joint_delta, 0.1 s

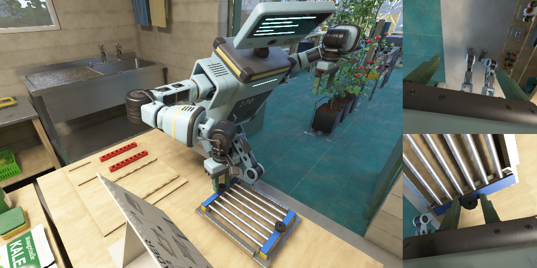R joints -2 93 25 121 89 -83 37, 382 -444 67, 0 1 -100, -7 -100 -1, 38. L joints 149 46 -86 126 -59 98 -97, 352 175 275, 0 0 -100, 0 -100 0, 110. Torso joints 372. Base. Camera 782 -807 597, -70 50 -51, 59 81 -2

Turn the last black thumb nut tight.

R508501491500500502208500 B500500500
